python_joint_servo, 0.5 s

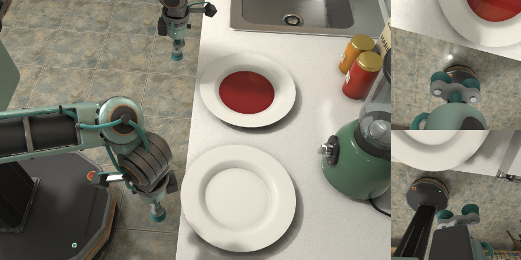R joints 138 19 33 87 56 -47 -55, 583 -262 1036, -1 0 -100, 39 -92 -1, 40. L joints 145 -3 6 93 1 -51 6, 580 188 1020, 0 0 -100, 0 -100 0, 40. Torso joints 621. Camera 690 -546 1751, -5 55 -84, 100 9 0
right.servo_j([2.406, 0.337, 0.577, 1.514, 0.976, -0.817, -0.953])
right.gripper.move(0.040)
left.servo_j([2.526, -0.058, 0.107, 1.626, 0.024, -0.897, 0.101])
left.gripper.move(0.040)
torso.move(0.621)

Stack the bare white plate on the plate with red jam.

right.servo_j([2.130, 0.147, 0.398, 1.063, 0.777, -0.961, -1.273])
left.servo_j([2.528, -0.058, 0.107, 1.628, 0.024, -0.897, 0.102])
